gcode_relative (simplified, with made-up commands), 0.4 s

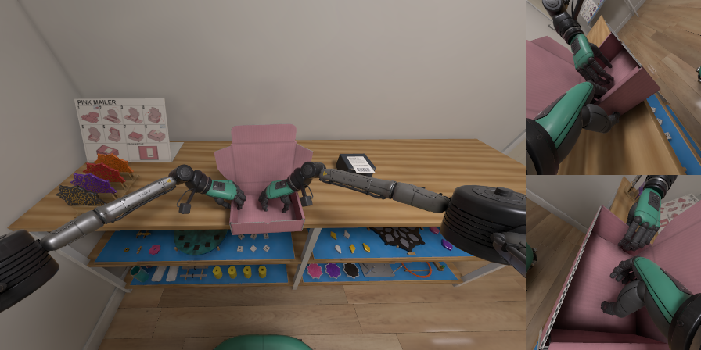R 524 -44 18, 3 0 -100, 16 99 1, 52, tips 15 13 124, 21 80 126, 4 81 125, -13 81 122, -27 83 109. L 525 113 24, 15 -12 -98, -8 99 -14, 10, tips 16 -44 121, 21 -68 124, 4 -69 124, -13 -69 121, -27 -70 110. Base. Head 0 37. Camera 120 1 547, 75 0 -67, 0 -100 0

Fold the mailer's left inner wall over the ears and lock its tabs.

T1 G91 G1 X0.0 Y0.0 Z0.0 A0.0 B0.0 C0.0 S48.2
T2 G91 G1 X0.4 Y2.5 Z-2.3 A6.5 B0.4 C0.1 S0.1
